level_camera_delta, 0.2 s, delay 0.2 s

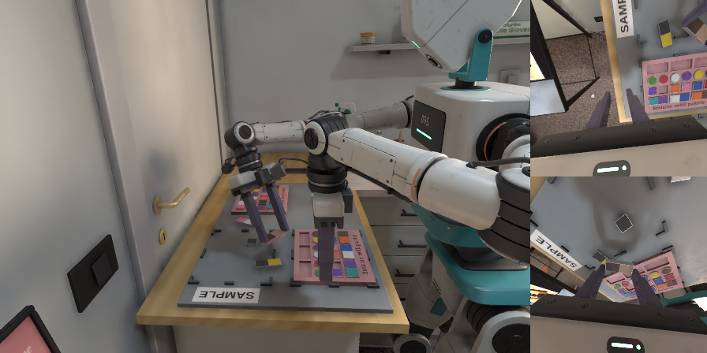R 2 427 758, 30 90 -32, 73 0 68, 63. L 97 393 553, 0 100 0, 9 0 100, 37. Base. Camera 509, -2 34 94, 100 5 0

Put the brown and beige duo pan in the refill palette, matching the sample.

R555505495501436500496 B500500500
